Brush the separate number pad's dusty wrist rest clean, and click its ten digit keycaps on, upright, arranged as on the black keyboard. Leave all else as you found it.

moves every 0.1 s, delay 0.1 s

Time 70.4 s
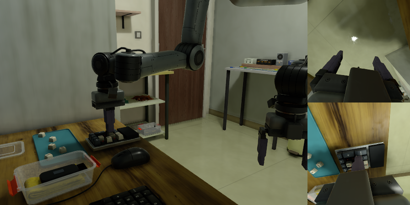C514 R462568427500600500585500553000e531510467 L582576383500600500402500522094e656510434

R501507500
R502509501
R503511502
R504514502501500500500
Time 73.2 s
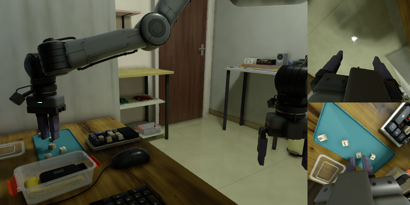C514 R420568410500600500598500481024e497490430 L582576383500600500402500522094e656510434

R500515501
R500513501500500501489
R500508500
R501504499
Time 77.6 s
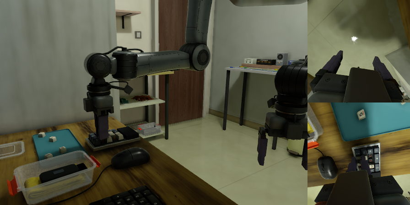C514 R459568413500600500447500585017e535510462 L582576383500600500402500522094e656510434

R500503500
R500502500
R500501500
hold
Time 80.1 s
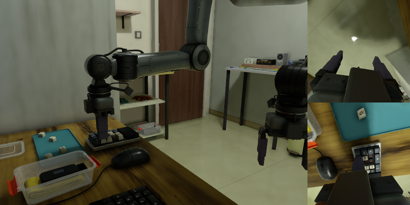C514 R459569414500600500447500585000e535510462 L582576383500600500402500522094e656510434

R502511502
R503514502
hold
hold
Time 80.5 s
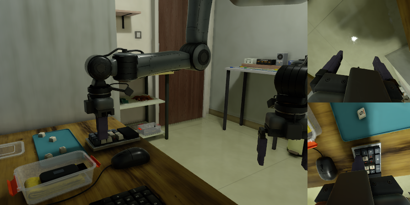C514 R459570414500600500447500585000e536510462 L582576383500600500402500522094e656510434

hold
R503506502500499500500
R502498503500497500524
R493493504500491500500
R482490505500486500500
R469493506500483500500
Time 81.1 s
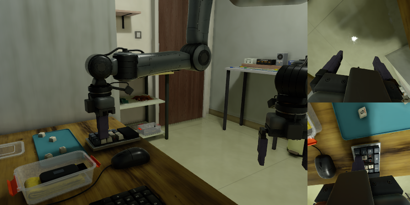C514 R459569415500600500442500581000e536510462 L582576383500600500402500522094e656510434

R461498508500482500500
R458501509500482500500
R458501510500482500500
R458501510500482500500
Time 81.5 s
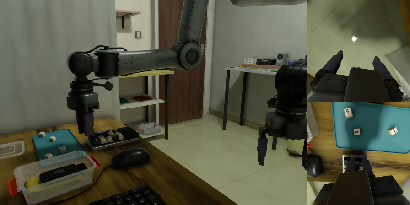C514 R443567418500600500422500563024e525509457 L582575383500600500402500522094e656510434

R459501509500482501500
R459500509500482501500
R460501510500483500500
R468501508500486500500
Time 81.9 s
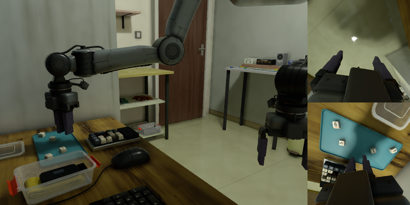C514 R425568422500600500408500539024e509504454 L582576383500600500402500522094e656510434

R478500505499490501500
R490501502
R498501500500499500500
R500500500
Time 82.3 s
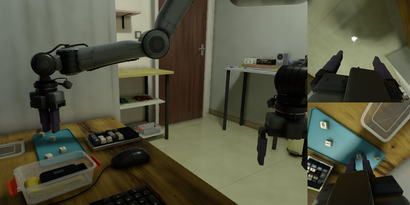C514 R414568424500600499403500524024e498499454 L582576383500600500402500522094e656510434

hold
hold
hold
R501507500
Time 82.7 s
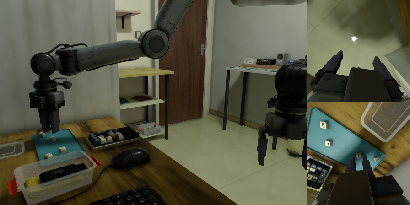C514 R414568425500600500403500524024e498499454 L582576383500600500402500522094e656510434

R500514500
R500516500
R500514500500500500489
R500509500
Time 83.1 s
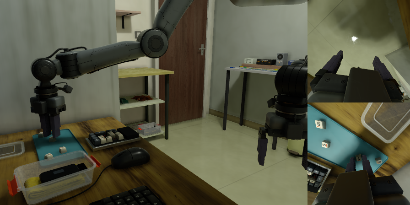C514 R414573425500600500403500524024e497498454 L582576383500600500402500522094e656510434

R500504499
hold
hold
hold
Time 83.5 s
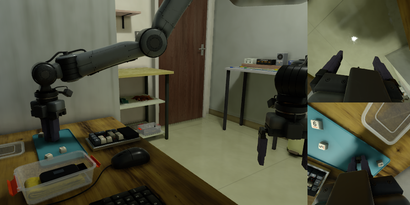C514 R414575424500600500403500524017e496497454 L582576383500600500402500522094e656510434

R500500500500500500495
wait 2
R500491501500502500500
R502483500500504500500
R511481499500509500500
R523483497500514500500
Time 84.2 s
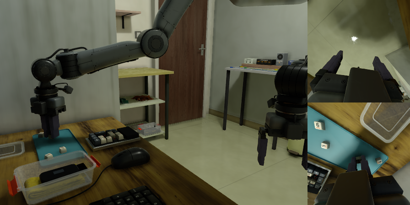C514 R414571424500600500404500527017e498498454 L582576383500600500402500522094e656510434

R537491496501517500500
R546498495501518500500
R549501495500519500500
R549501495500519499500
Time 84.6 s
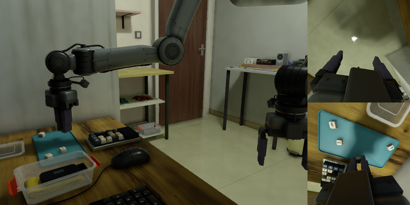C514 R429566423499600500413499549017e513506455 L582576383500600500402500522094e656510434

R548501495500518499500
R548501494500517500500
R548501494500518500500
R546501495500517499500
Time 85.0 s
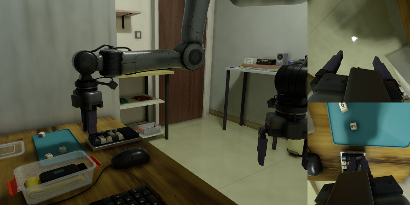C514 R450567421499600500430499571017e532510461 L582576383500600500402500522094e656510434

R535500496500513499500
R522500497500508500500
R511502498500504500500
R504504499500502500500
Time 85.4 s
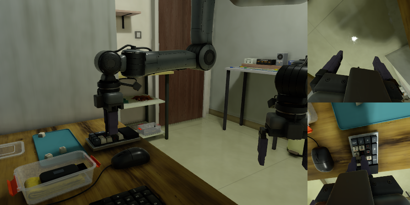C514 R466567419500600500446500584017e542510467 L582576383500600500402500522094e656510434

R501504500
hold
R500501500
hold
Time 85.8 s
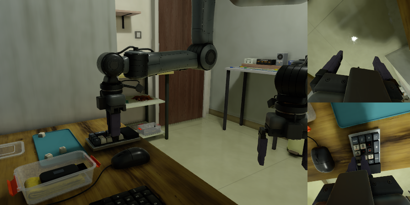C514 R467568419500600500447500585017e543510468 L582576383500600500402500522094e656510434

R500500500
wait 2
R500501500
R500503500
R500503500
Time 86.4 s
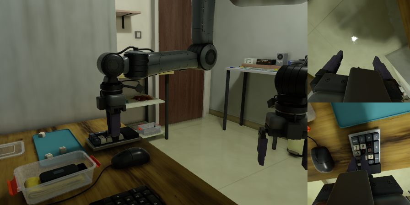C514 R467568419500600500447500585017e543510468 L582576383500600500402500522094e656510434

R500502500
hold
R500501500
hold
hold
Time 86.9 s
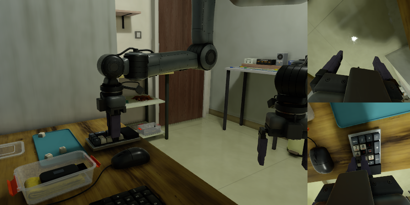C514 R467569419500600500447500585017e543510467 L582576383500600500402500522094e656510434

R500500500499500500510
R500500500499500500503
hold
hold
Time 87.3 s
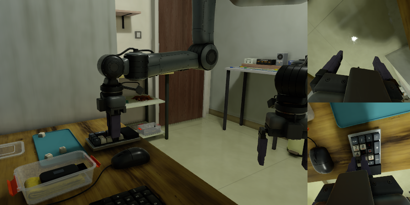C514 R467570419500600500447500585017e544510467 L582576383500600500402500522094e656510434

hold
hold
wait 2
R500497500
R500495500501500500480
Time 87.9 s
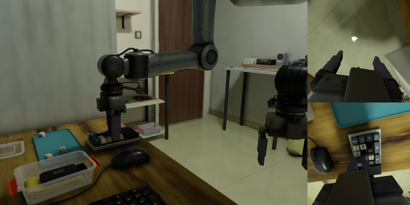C514 R467570419500600500447500585020e544510467 L582576383500600500402500522094e656510434

hold
R500499500
hold
hold
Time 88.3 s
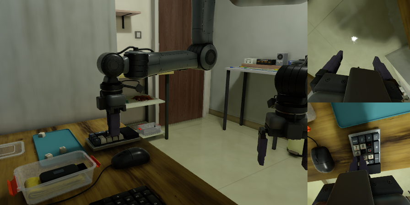C514 R467568419500600500447500585002e543510468 L582576383500600500402500522094e656510434

hold
hold
R500503500
R501507500
R501508501
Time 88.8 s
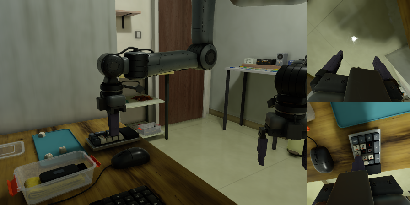C514 R467569419500600500447500585000e543510468 L582576383500600500402500522094e656510434

R502508501
R503511502
R503513502
R503513502500500499500
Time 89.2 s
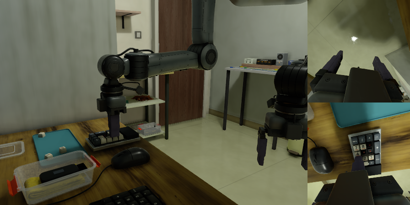C514 R467570419500600500447500585000e544510468 L582576383500600500402500522094e656510434

hold
hold
R503504502500498500500
R501496501500496500524
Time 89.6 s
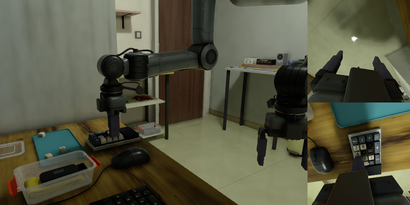C514 R467570419500600500447500585000e544510467 L582576383500600500402500522094e656510434

R487492493500493500500
R470490482500489500500
R458494474500488500500
R454499472500489500500
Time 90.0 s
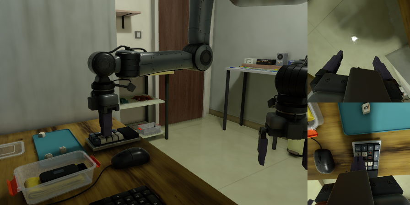C514 R459567414501600500437500577010e538510463 L582576383500600500402500522094e656510434

R454501472500489500500
R454501473500489501500
R453501473500490501500
R456501474499490500500
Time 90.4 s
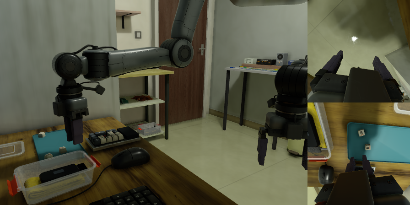C514 R439568402500600501425500566024e518506451 L582575383500600500402500522094e656510434

R466501479499492500500
R478501487500495501500
R490501494
hold
